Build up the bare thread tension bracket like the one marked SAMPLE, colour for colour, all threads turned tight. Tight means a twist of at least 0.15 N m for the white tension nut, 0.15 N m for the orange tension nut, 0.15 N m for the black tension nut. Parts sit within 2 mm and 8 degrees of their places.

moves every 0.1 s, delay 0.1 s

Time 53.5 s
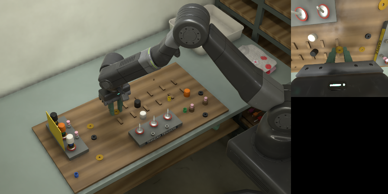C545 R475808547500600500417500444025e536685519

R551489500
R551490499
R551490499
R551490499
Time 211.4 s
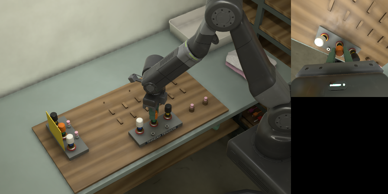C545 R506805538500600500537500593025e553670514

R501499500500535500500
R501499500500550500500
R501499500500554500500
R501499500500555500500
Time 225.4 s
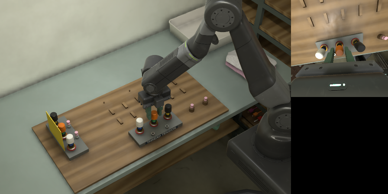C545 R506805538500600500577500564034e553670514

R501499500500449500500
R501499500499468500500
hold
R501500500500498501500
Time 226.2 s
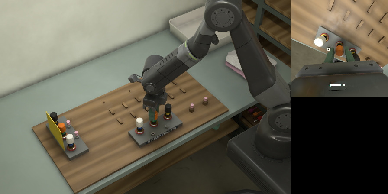C545 R506805538500600500537500593027e553670514

hold
hold
R501499500500504500500
R501499500500523500500
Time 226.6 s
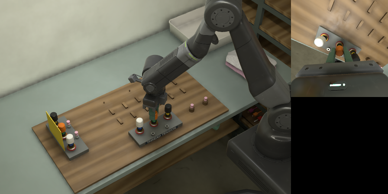C545 R506805538500600500544500590026e553670514

R501499500500544500500
R501499500500553500500
R501499500500554500500
R501499500500555500500
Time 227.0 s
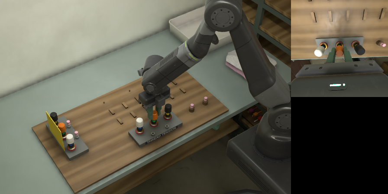C545 R506805538500600500591500542026e553670514

R501499500500555500500
R501499500500555500500
R501499500500555500500
R501499500500555500500
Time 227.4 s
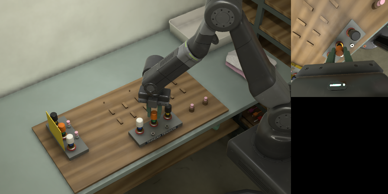C545 R506805538500600500587500451026e553670514

R501499500500555500500
R501499500500555500500
R501499500500556500500
R501499500500556500500
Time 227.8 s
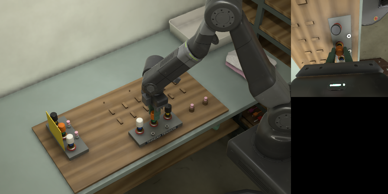C545 R506806538500600500532500405026e553670514

R501499500500555500500
R501499500500555500500
R501499500500555500500
R501499500500555500500
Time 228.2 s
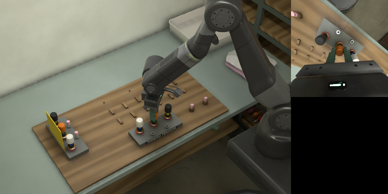C545 R506806538500600500443500418026e553670514

R501499500500555500500
R501499500500555500500
R501499500500555500500
R501499500500555500500
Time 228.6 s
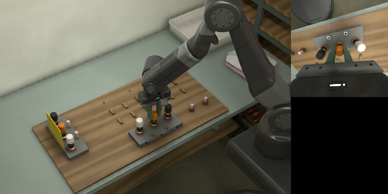C545 R506806538500600500401500487026e553670514

R501499500500555500500
R501499501500555500500
R501499501500555500500
R501499500500555500500
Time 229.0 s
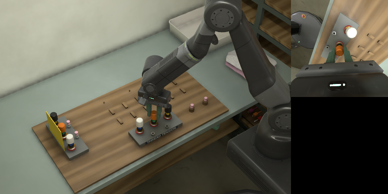C545 R506806538500600500418500557026e552670514

R501499500500555500500
R501499500500555500500
R501499500500552500500
R501499500500532500500
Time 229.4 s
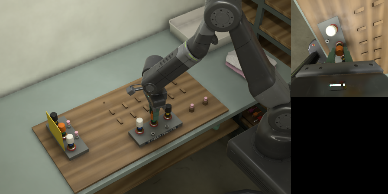C545 R506806538500600500485500599026e552670514

R501499500500511500500
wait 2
R501499500500500500510
R501499500500500500508
hold
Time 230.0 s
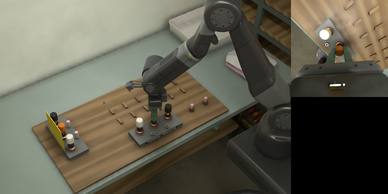C545 R506806538500600500495500600026e552670514

hold
R502499500
hold
R501499500500496500500
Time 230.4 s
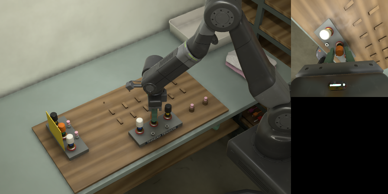C545 R506806538500600500495500600034e553670514

R501499500500477500500
R501500500500456500500
R502500500500447500500
R501499500500445500500
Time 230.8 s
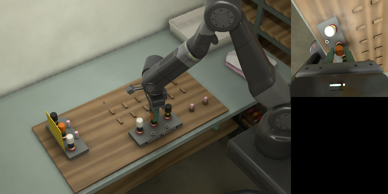C545 R506806538500600500452500588034e552670514

R501499500500445501500
R501499500500445501500
R501499500500445500500
R501499500500445500500
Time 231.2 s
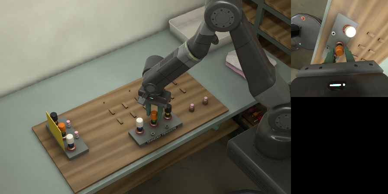C545 R506805538500600500403500523034e553670514

R501499500500445500500
R501499500500445500500
R501499500500445500500
R501500500500445500500
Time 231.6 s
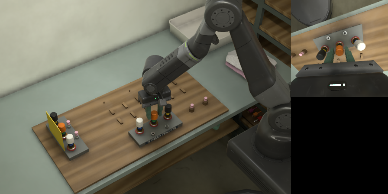C545 R506805538500600500417500444034e553670514

R501500500500445500500
R501499500500445500500
R501499500500445500500
R502499500500445500500
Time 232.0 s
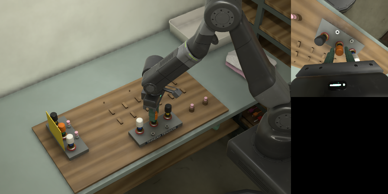C545 R506805538500600500486500401034e553670514

R502499500500445500500
R501499500500445500500
R501500500500445500500
R501500500500445500500
